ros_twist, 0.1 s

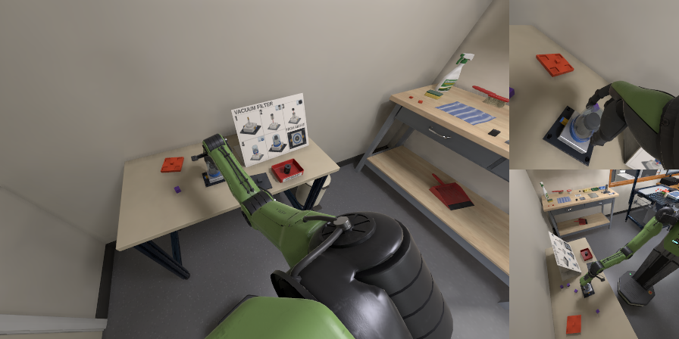R 687 -242 943, 0 0 -100, 97 -23 0, 26, tips -1 18 125, 33 74 126, 6 45 70, -10 41 63. Head -38 48. Camera 112 -49 1544, 53 -41 -74, -62 -79 0

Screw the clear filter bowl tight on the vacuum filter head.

twist: {linear: {x: 0.000, y: 0.000, z: 0.000}, angular: {x: 0.00, y: 0.00, z: 0.00}}
gripper: {position: 0.015}
thumb: {thumb_x: 0.030, thumb_y: -0.004, thumb_z: -0.001}
index: {index_x: -0.023, index_y: 0.004, index_z: 0.004}
middle: {middle_x: 0.000, middle_y: 0.000, middle_z: 0.000}
ring: {ring_x: 0.000, ring_y: 0.000, ring_z: 0.000}
head: {pan: 0.00, tilt: 0.00}
